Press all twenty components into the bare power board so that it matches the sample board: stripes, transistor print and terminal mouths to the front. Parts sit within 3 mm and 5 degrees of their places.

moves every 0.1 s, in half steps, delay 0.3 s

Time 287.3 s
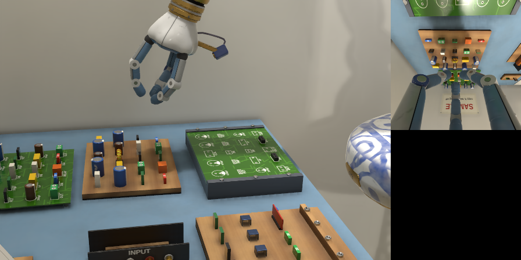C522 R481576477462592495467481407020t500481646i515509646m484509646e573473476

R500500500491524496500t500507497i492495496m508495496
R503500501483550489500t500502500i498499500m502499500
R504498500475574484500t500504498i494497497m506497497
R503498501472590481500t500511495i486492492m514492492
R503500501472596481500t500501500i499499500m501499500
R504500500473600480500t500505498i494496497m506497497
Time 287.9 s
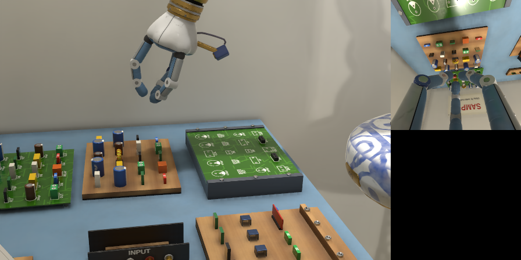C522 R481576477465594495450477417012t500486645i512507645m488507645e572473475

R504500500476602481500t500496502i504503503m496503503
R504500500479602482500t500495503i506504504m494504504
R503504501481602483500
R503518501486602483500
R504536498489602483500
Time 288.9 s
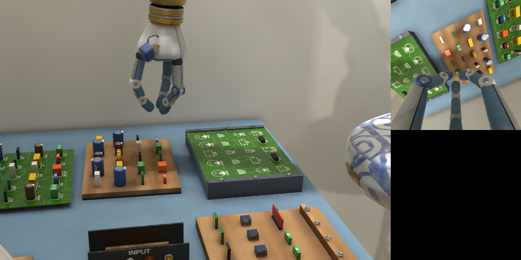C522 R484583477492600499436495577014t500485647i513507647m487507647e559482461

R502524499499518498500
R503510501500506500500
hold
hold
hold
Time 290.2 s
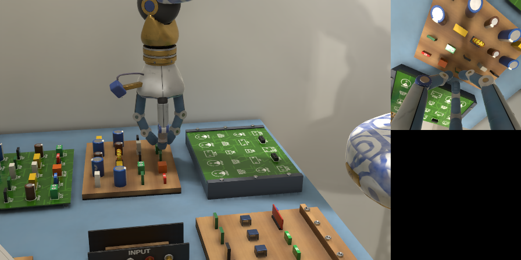C522 R485598477500600500485500599014t500485647i513507647m487507647e550493455

R500518500t500503500i497498500m503498500
R500512500t500506500i495497500m505497500
R500508500
Rt500506500i495497500m505497500
Rt500502499i498499499m502499499
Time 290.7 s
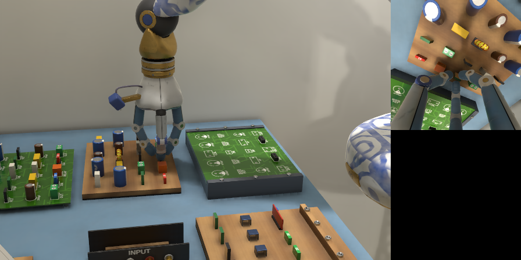C522 R484604478500600500485500599013t500485647i513507647m487507647e547496455

Rt500506497i492495495m508495495
Rt500511493i485492489m515491489
Rt500515491i480489486m520489486
Ri481490487m519490487
Rt500509495i487494492m513494492
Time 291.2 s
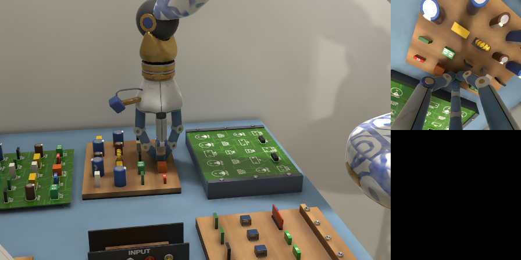C522 R484605478500600500485500599003t500491647i509505647m491505647e547496455

hold
hold
R503476501
R509452504500498500500
R536440512501498502500
R565444523503498501500
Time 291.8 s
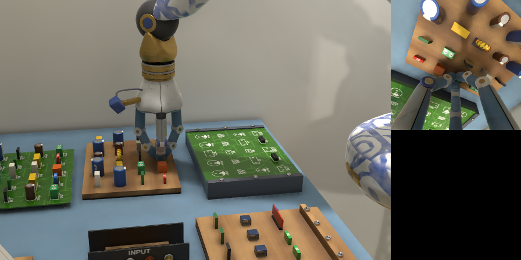C522 R484605478500600500485500599001t500492646i508504646m492504646e547496455

R596462534504498500500i486493491m514493491
R612486541t500511494i484492490m516492490
R606506540504498498500t500512493i482491488m518491488
R586514532504498498500t500513493m519490488
R554514518504500498500
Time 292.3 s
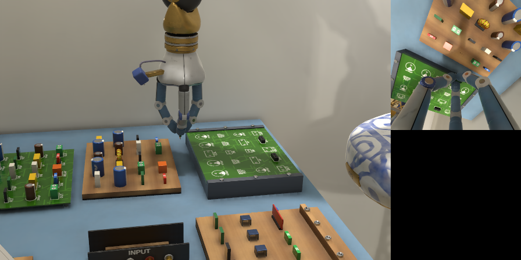C522 R494593481499600501484499599001t500492646i508504646m492504646e560483457

R525510509
R506506503t500510494i484492490m516492490
hold
R501500502502500499500
hold
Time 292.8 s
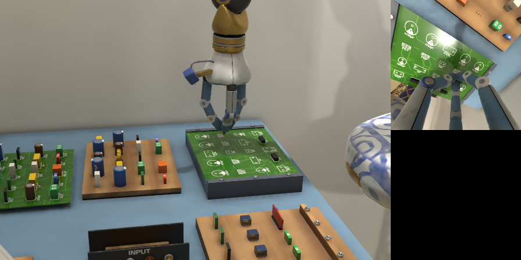C522 R515595489499600503483496598000t500493646i508504646m492504646e569476461

R500500500
hold
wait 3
R500500500497500499500
R498502501496500500500
R498512501496500500500
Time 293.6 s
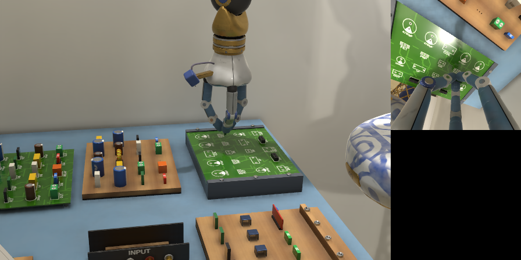C522 R516595489499600504483496598001t500492646i508504646m492504646e569476460

R500518500
R500516500
R500510500
R500508500
R500508500
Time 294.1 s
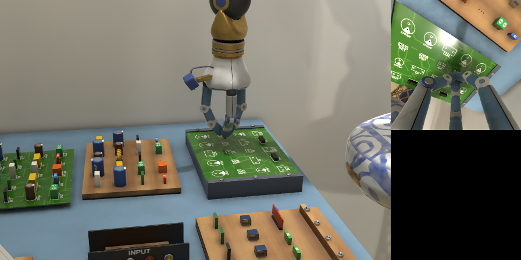C522 R515598489500600502483498599001t500492646i508504646m492504646e567477461

R500510500t500511494i483493489m518493488
R500510500t500512493i481492488m520492487
R500508500m519492487
Rm519492488
hold
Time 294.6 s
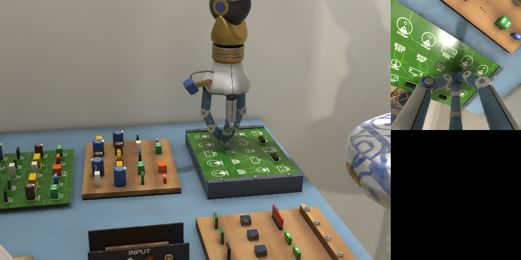C522 R515600489500600502483498599000t500493646i508504646m493504646e565478461

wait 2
R500508500
R500512500
R500514500
R501514502
R499512503
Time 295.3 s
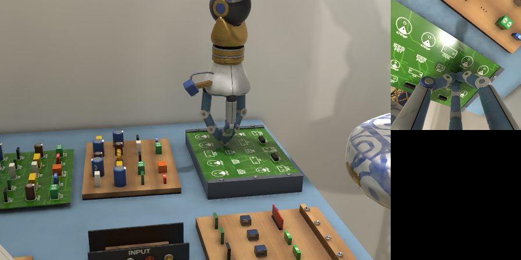C522 R515600489499600502483498598000t500493645i507504646m493504646e565478461

R500510500
hold
hold
hold
R500506500t500506497i490496495m510496495
R500504500t500499500i499500500m501500500
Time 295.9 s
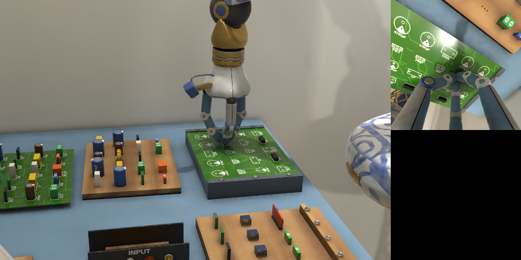C522 R515601489499600502483498598000t500493645i507504646m493504646e564479461

R500504500i501500500m499500500
R500498500t500499500i501501500m499501500
R498482501t500498500i501501500m499501500
R496468502500496500500t500500499i499500499m501500499
R480466504500482500500t500495500i504503500m497503499
R454476507499462498500t500489501i509505500m492506500
R420488512499436498500i509505501
R394496515499412498500t500493501
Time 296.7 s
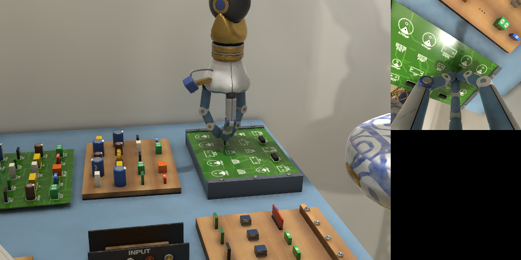C522 R515598489499600502482498598005t500490645i509505646m490505646e567477461

R382500517500400500500e430554527
R377500517500398500500i501501500m498501500
R377500517501398502500i501501500
R380502518499400503500
R394508515499412503500
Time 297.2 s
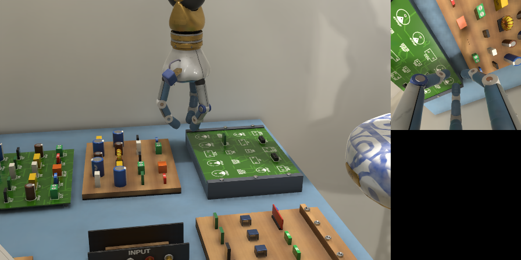C522 R493595492501600501428500569026t500479647i518510647m482511646e555485467

R415514512499430503500
R449514507499456503500
R477510504499480503500
R493504499
hold
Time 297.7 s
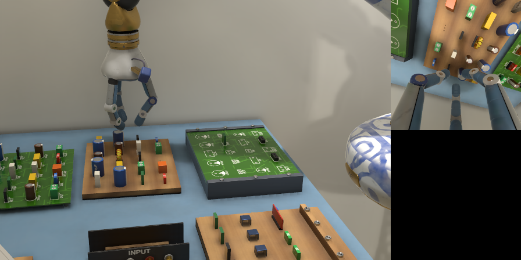C522 R465596496501600500400501493028t500478647i519511647m481511646e539505477

hold
hold
hold
hold
hold
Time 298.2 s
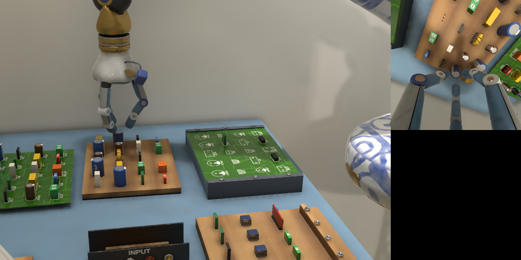C522 R462598496500600500401500485028t500478647i519511647m481511646e537508479

R500506500
R499514498
R499520498
R500522500t500503500i497499500m501499501
R500518500t500505500i496498500m503498501
R500510500t500505500i496497500m504498500
R500504500t500504500i496497500m505497500
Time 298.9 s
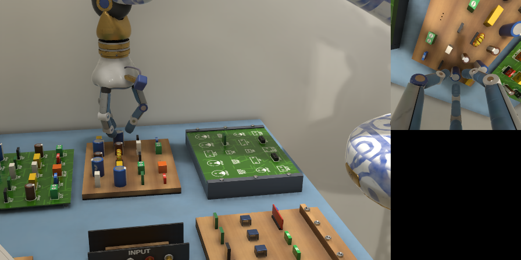C522 R462601496500600500401500485028t500478647i519511647m481511646e536509479

Rt500504499i495497498m505497498
Rt500511494i487493492m514492492
Rt500517490i480489486m521488486
Rt500516491i481490488m519488487
Rt500517491i480489487m521487486
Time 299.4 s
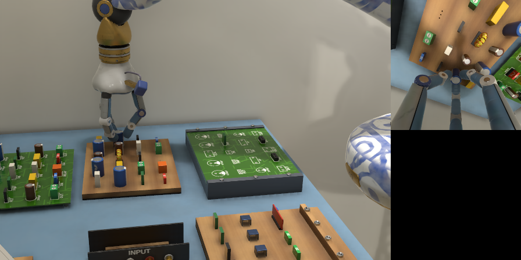C522 R462603496500600500401500485018t500483647i514508647m484509647e536510479

Ri479488487m522486486
Rt500518490i479488486
Rm522486485
hold
R500496500
R503476501
R509454500
R536438494
R564438488500498500500
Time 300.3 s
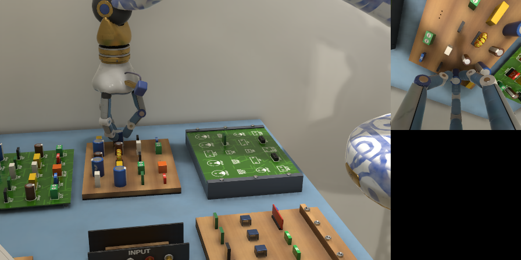C522 R462603496500600500401500485016t500485646i513507645m486509646e536510479

R595456482
R614482478
R624498477501498497500
R624506477
R607518480499498498500
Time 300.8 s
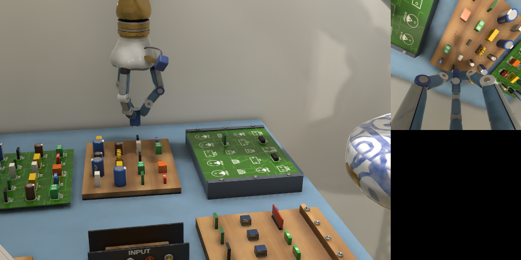C522 R474590494499600500401499484016t500485646i513507645m486509646e547493476

R584530483499498498500
R552528490
R525516495m521485485
R506508499
R502504499
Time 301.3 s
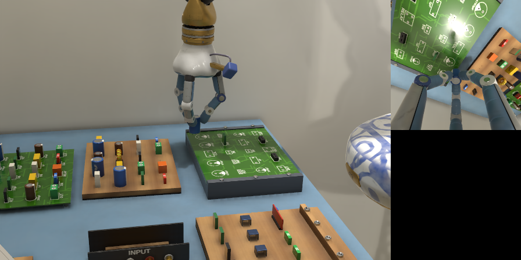C522 R503593489498600500401498483016t500485646i513507645m486509646e565478473

hold
hold
hold
hold
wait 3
R501500502500504500500
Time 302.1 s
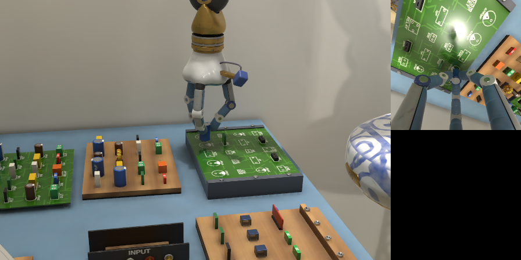C522 R506595488500600500402500483016t500485646i513507645m486509646e565477473

R501502502499506503500
R501504502
R501506502501502502500
R500508500500502500500
R500508500
R500508500i479489487m521484485
R500510500
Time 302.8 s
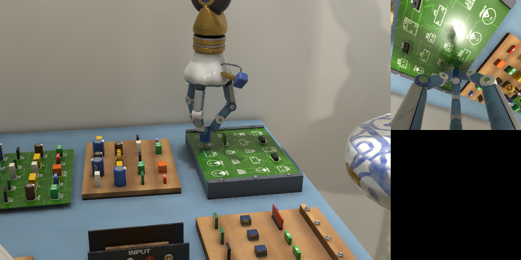C522 R506596488498600500401498486016t500485646i513507645m485509646e565477473

hold
hold
hold
hold
hold
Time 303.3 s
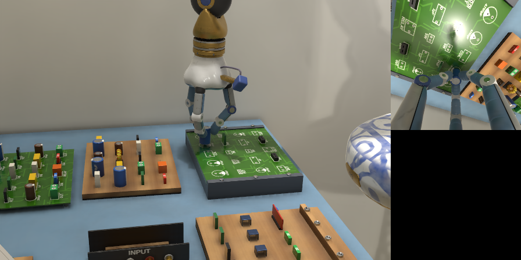C522 R506597488498600500401498486015t500485646i513508645m485508646e564478473

R500508500
R500512500
R500514500
R500514500
R500512500
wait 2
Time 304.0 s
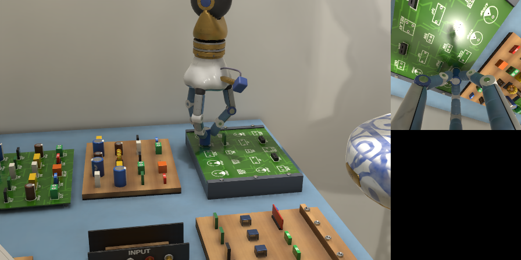C522 R506598488498600500401498486015t500485646i513508645m485508646e563478474

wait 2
R500506500t500509496i489494495m511492494
R500504500t500500499i499500500m501500500
R501502502t500499500i501500500m499500500
R501498502t500499500i501501500m499500500
R501482502t500498500i501501500m499500500
R498466501t500501499i498499499m501499499
R490462503500504500500t500502500
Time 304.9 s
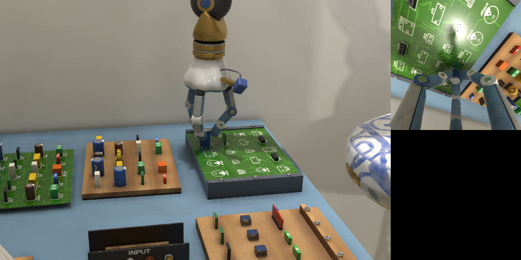C522 R506598488498600500401498486019t500483646i515509646m484510646e563478474

R473472508500512500500t500501500i499499500m501499500
R441486517499526498500t500499501i501500501m500500501
R410496527499538498500i502501501e434546493
R393504534499544498500t500498501
R390510533500546500500
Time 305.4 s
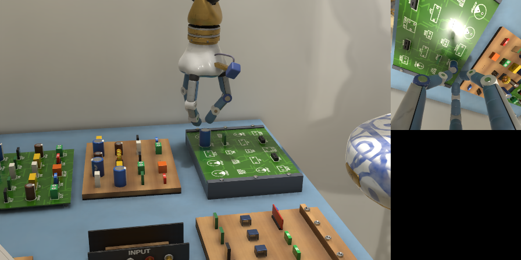C522 R502591490499600500400498492018t500484646i514508645m484509646e566477473

R402522529500540500500
R419534524501532502500
R451530515501520502500
R479518507501510502500
R495508503
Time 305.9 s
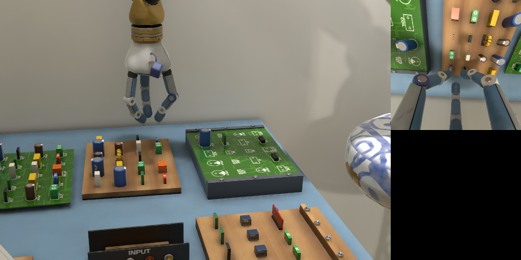C522 R476594497501600500404501529021t500482647i516509646m484509647e546494474

R498504501
hold
hold
hold
hold
